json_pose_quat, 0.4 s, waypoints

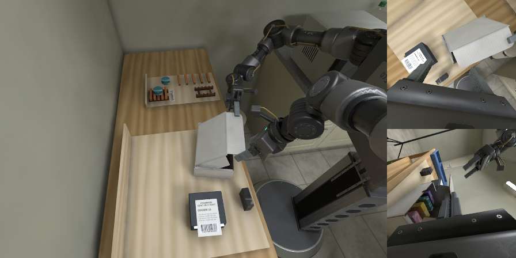R 500 -117 1086, -1 100 0, -2 0 100, 2. L 491 95 1165, 42 -14 -90, -57 -81 -14, 89. Base. Camera 634 435 1680, 5 -61 -79, -100 -9 1
{"right": {"position": [0.500, -0.117, 1.086], "rotation": [0.005, -0.010, 0.705, 0.709], "gripper": 0.002}, "left": {"position": [0.491, 0.095, 1.165], "rotation": [0.002, 0.923, -0.309, 0.229], "gripper": 0.089}, "base": [0.000, 0.000, 0.000]}

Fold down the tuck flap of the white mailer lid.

{"right": {"position": [0.501, -0.118, 1.058], "rotation": [0.185, -0.188, 0.679, 0.684], "gripper": 0.000}, "left": {"position": [0.527, 0.016, 1.160], "rotation": [0.044, 0.805, -0.576, 0.136], "gripper": 0.102}}
